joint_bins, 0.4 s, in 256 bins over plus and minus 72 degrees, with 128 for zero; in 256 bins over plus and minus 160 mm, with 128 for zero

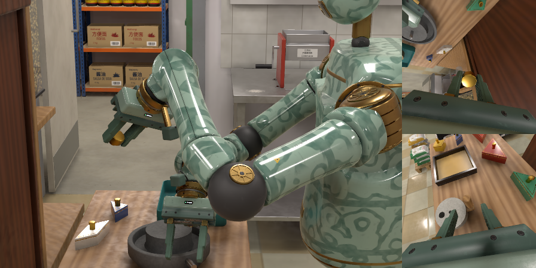R joints 54 4 -72 88 -138 67 -35, 397 178 115, 3 70 -71, 100 -4 0, 55. L joints 73 44 -48 116 -151 102 152, 536 166 361, 63 -30 -72, 70 62 36, 30. Torso joints 402. Base. Camera 233 1394 740, 10 -95 -28, -99 -11 0

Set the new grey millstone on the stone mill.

123 114 126 105 129 117 122 117 128 128 128 128 128 128 128 50 128 128 128 128
